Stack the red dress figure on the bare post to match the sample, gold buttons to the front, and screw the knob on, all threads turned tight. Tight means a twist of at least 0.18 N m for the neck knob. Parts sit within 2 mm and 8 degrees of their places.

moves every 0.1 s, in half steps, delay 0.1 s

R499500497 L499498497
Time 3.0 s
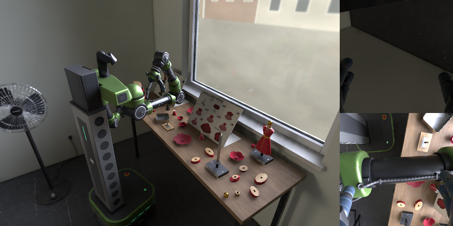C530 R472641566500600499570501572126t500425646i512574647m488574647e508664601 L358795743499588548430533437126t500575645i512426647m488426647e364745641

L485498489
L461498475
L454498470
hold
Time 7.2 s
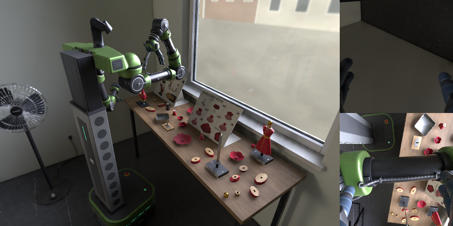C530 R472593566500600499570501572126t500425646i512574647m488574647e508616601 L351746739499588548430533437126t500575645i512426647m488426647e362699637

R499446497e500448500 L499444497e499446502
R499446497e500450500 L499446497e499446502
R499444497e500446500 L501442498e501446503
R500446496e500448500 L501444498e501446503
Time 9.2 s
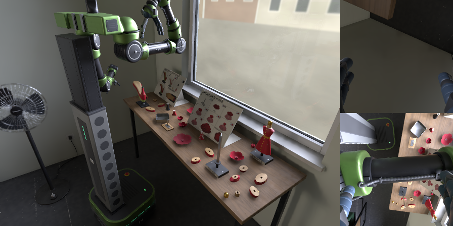C530 R472547566500600499570501572126t500425646i512574647m488574647e508571601 L351701739499588548430533437126t500575645i512426647m488426647e362654637

R499470497e498474499 L501470498e502460501
R499478497 L501478498e501474503
L499486497
hold
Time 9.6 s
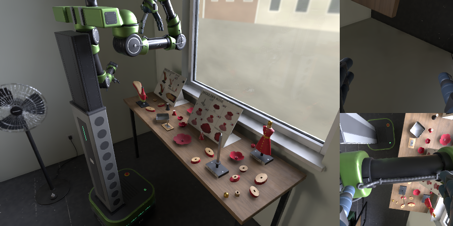C530 R472542566500600499570501572126t500425646i512574647m488574647e508565601 L351695739499588548430533437126t500575645i512426647m488426647e362646637

R500496496 L499494497
hold
hold
hold
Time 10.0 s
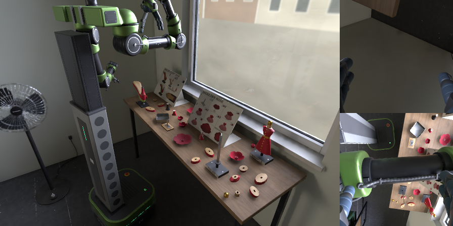C530 R472541566500600499570501572126t500425646i512574647m488574647e508564601 L351694739499588548430533437126t500575645i512426647m488426647e362646637

R508502492503508508500 L518482494497518503500
R518504488507518518500 L538466492492538508500
R534510482513528531500 L564446488490562513500
R548512475518536540500 L582432485486578518500
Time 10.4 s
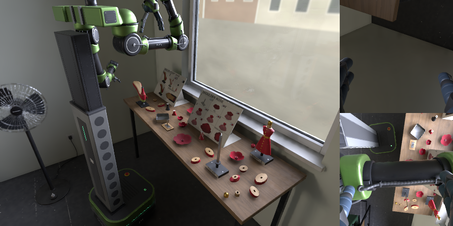C530 R473542565494600502574503568126t500425646i512574647m488574647e512566597 L355692739503589546422530446126t500575645i512426647m488426647e363646637

R557516468522542546500 L592422483485588520500
R562518466526548550500 L594420484482592521500
R568522464532552553500 L593420485482592521500
R572526463537556555500 L592422487482592521500
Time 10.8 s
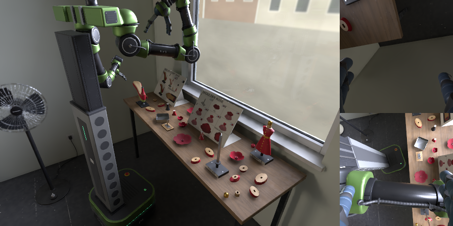C530 R483544561470593519585518549126t500425646i512574647m488574647e527577567 L371679736512593533402516489126t500575645i512426647m488426647e366646636

R580528460541560557500 L592422487484592522500
R584532460546562556500 L592422487484592522500
R590534458550564556500 L593422485484592522500
R590536458553566555500 L595422486486592522500
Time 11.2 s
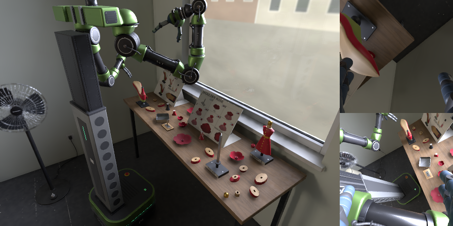C530 R496549555454571554589538525126t500425646i512574647m488574647e525598533 L387666733513598517409505541126t500575645i512426647m488426647e370645640

R590538458553566553500 L595424486486592522500
R589538460554568551500 L594424488486592522500
R588540461554568551500 L592424487485590524500
R586540463555568550500 L591426486488588523500
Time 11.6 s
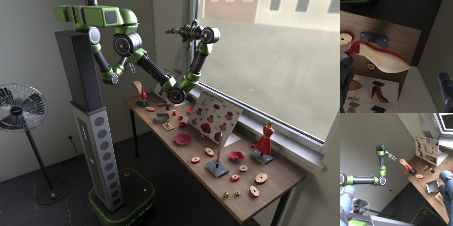C530 R512555549466534588579560507126t500425646i512574647m488574647e508619515 L403653730505600504443499582126t500575645i512426647m488426647e377642645

R585542464555568550500 L579434488489580521500
R585542464555568550500 L563446490491566516500
R582542465555568550500 L538466492495542511500
R580542467553568549500 L517482496498520504500
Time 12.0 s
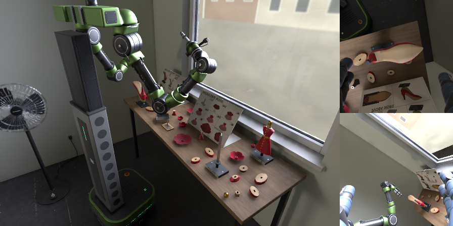C530 R528561543500497600560580503126t500425646i512574647m488574647e486635513 L417642727492600499485500599126t500575645i512426647m488426647e385638651

R577544468553570549500
R574544469552570551500 L497498501
R572546470552570551500
R571546472552570552500
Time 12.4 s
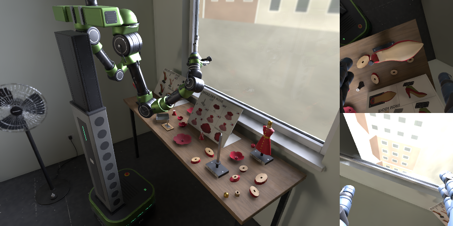C530 R543568536543473586537592511126t500425646i512574647m488574647e465646522 L418641727491600499490500599126t500575645i512426647m488426647e387637652

R566548472549570553500
R562550472546570556500
R553550473543566557500
R544550473538562558500
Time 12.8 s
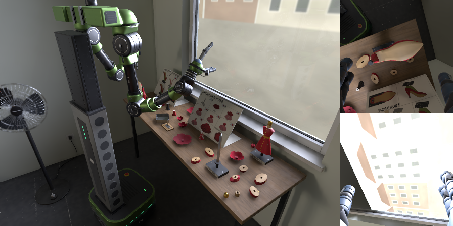C530 R556577531581472552515595527126t500425646i512574647m488574647e445649533 L418641727491600499490500599126t500575645i512426647m488426647e387637652

R535550474534558558500
R528550475531554559500
R522552474527548559500
R515556476525544563500
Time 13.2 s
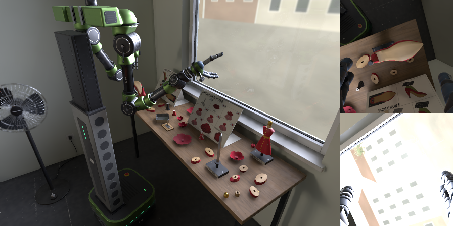C530 R563586525598496517496589545126t500425646i512574647m488574647e435649536 L418641727492600499490500599126t500575645i512426647m488426647e387637652

R508564475524542567500
R501572472522540570500
R494578469521540572500
R489584469522538577500
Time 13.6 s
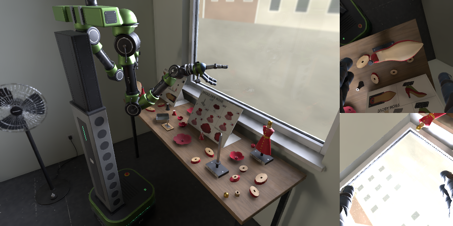C530 R565598520594533495477577560126t500425646i512574647m488574647e441650535 L418641727491600499490500599126t500575645i512426647m488426647e387637652

R484592467523538584500
R480598465523536588500
R474602465524536593500
R469602465525534593500
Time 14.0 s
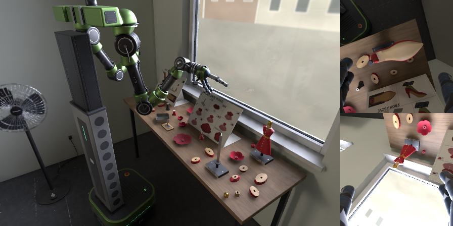C530 R562616514567573485461552576126t500425646i512574647m488574647e457648535 L418641727492600499490500599126t500575645i512426647m488426647e387637652

R467602464525534593500
R467600464526534592500
R470586468521530583500
R476568475519524569500
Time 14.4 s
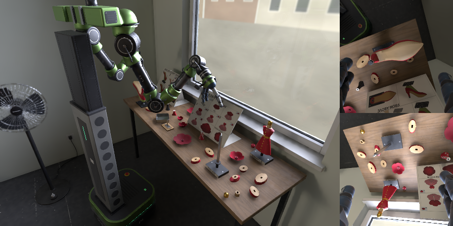C530 R555634509517598490459516590126t500425646i512574647m488574647e475643534 L418641727492600499490500599126t500575645i512426647m488426647e387637652

R483542484512514544500
hold
hold
hold
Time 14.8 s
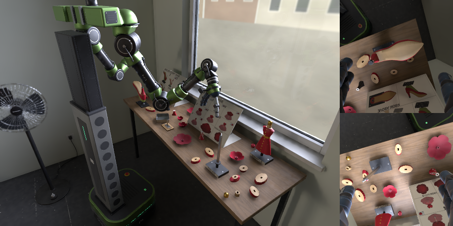C530 R553641506491600497464500593126t500425646i512574647m488574647e484639531 L418641727491600499490500599126t500575645i512426647m488426647e387637652

hold
hold
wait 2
R497498497 L496500498
hold
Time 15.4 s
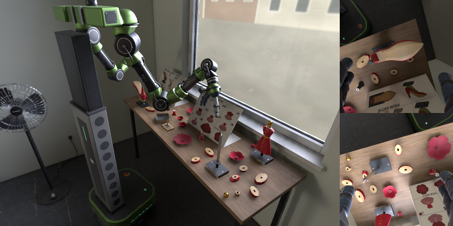C530 R552641506491600497464500593126t500425646i512574647m488574647e484639531 L418641727491600499490500599126t500575645i512426647m488426647e387637652

hold
hold
hold
B500498499
B500493498
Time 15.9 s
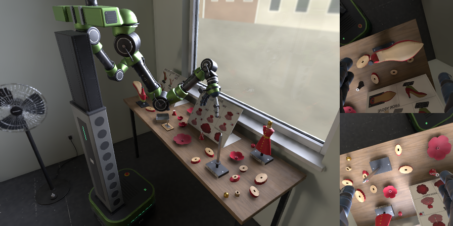C530 R552641506492600497464500593126t500425646i512574647m488574647e484639531 L418641727491600499490500599126t500575645i512426647m488426647e387637652

R498500499 B499485496
B498476493
B498467490
B498460488
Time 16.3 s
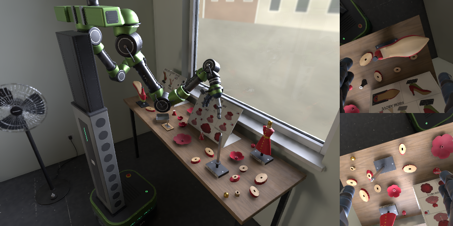C530 R556641499492600497466500594126t500425646i512574647m488574647e487639525 L425642722492600499491501600126t500575645i512426647m488426647e392637647

B497454486
B496449484
B496444483
B496440482
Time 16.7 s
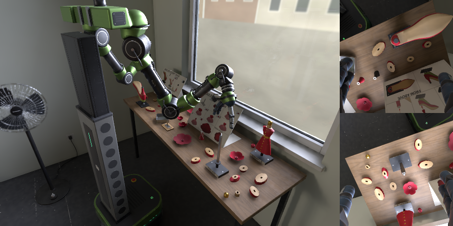C530 R567641476491600497470500595126t500425646i512574647m488574647e498639507 L446641704491600499495500600126t500575645i512426647m488426647e408637633

B496438481
B495436481
B495436481
B495436481
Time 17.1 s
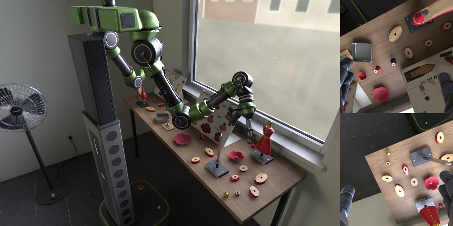C530 R580641446491600498475500597126t500425646i512574647m488574647e513639481 L472641681491600500501500600126t500575645i512426647m488426647e429637612

B496438481
B496441482
B496446483
B497451485
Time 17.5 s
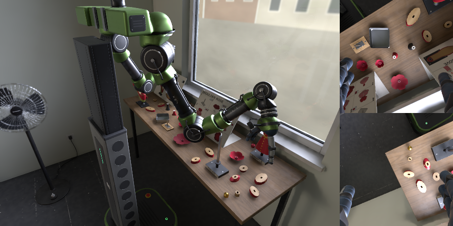C530 R591642415491600499480500598126t500425646i512574647m488574647e526639455 L495641656491600501506500600126t500575645i512426647m488426647e450637590

B498457487
B498463489
B498470491
B498478494
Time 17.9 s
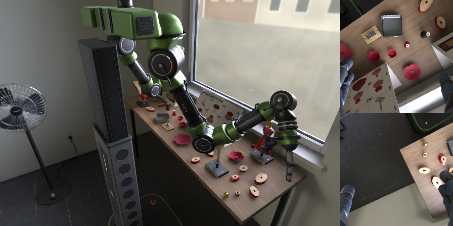C530 R597642395491600499484500599126t500425646i512574647m488574647e534639435 L511641639491600501510500599126t500575645i512426647m488426647e463637573

B499487496
hold
hold
hold
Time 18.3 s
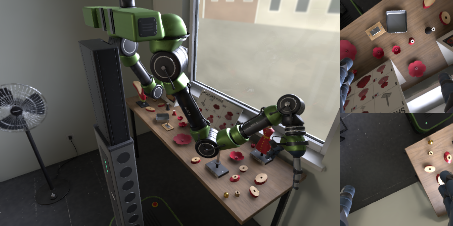C530 R598642389491600499485500599126t500425646i512574647m488574647e537639429 L515641634491600501511500599126t500575645i512426647m488426647e468637567

L498500502
hold
hold
hold
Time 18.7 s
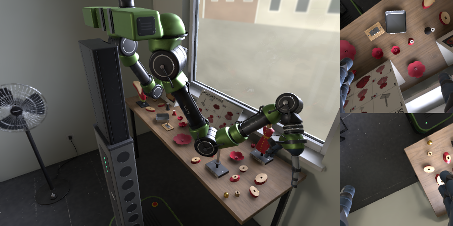C530 R598641390491600499485500599126t500425646i512574647m488574647e537639429 L514641635491600501511500599126t500575645i512426647m488426647e468637567

hold
hold
hold
R496502501 L496504501
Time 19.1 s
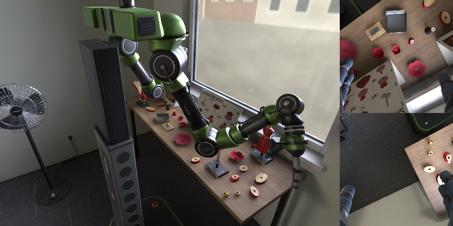C530 R598641390491600499485500599126t500425646i512574647m488574647e537639429 L515641634491600501511500599126t500575645i512426647m488426647e468637567

R498512500e502514500 L498512500e502514500
R498528498e502530500 L498528498e502528500
R498544500e502544500 L498544498e502544500
R498556500e498552502 L498558500e498552498
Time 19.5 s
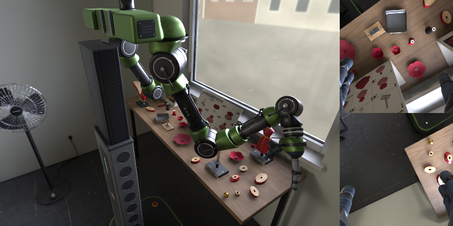C530 R598644390491600499485500599126t500425646i512574647m488574647e536641429 L514644634491600501511500599126t500575645i512426647m488426647e468639567

R498560502e495554503 L498562502e498554498
R496556499e498554502 L496558501e498554498
R496554499e498554502 L496556499e500554500
R496552499e500554500 L496554499e500554500
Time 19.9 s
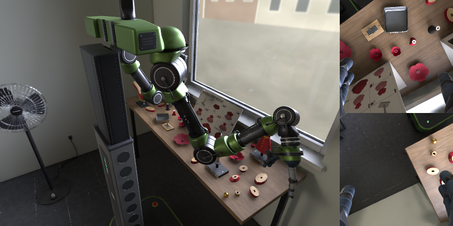C530 R598655390491600499485500599126t500425646i512574647m488574647e536650429 L515655635491600501511500599126t500575645i512426647m488426647e467648567

R498552500e502554500 L496552499e502552500
R498550500e502552500 L498550500e502552502
R498550500e502552500 L498550500e502552502
R498550502e502552500 L498550500e502552502
